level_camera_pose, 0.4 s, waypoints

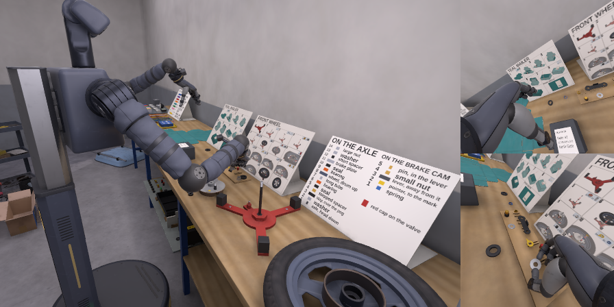R 20 485 1121, -28 95 14, 36 -3 93, 11, tips 18 27 107, 18 63 108, 6 45 65, -10 42 58, -21 41 52. L -216 204 1371, 0 100 0, -75 0 -67, 96, tips 15 12 123, 21 -106 124, 4 -106 125, -13 -107 122, -28 -104 102. Base. Camera 523, 1 34 94, 100 -2 0
R505621530472595514536497593011t500500500i500500500m500500500r500500500l500500500 L446551593500600500425500433096t500500500i500500500m500500500r500500500l500500500 B500500500

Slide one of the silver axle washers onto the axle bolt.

R512609508473595516543497590009t499500499i501495498m500500501r500500502l500499502
